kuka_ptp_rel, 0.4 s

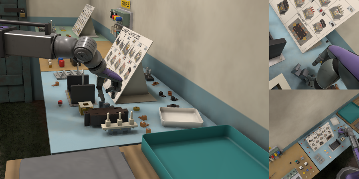R joints 5 90 147 30 -67 -57, 743 41 65, 0 0 -100, 69 72 0, 15, tips 15 24 122, 15 71 123, 6 36 87, -9 31 78, -19 32 71. Torso joints 618. Base. Camera 910 -1016 479, -6 94 -34, 100 8 5

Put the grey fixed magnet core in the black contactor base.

PTP_REL {A1 0.04, A2 -0.73, A3 -2.3, A4 0.31, A5 0.32, A6 -0.89}
GRIP(14.3)
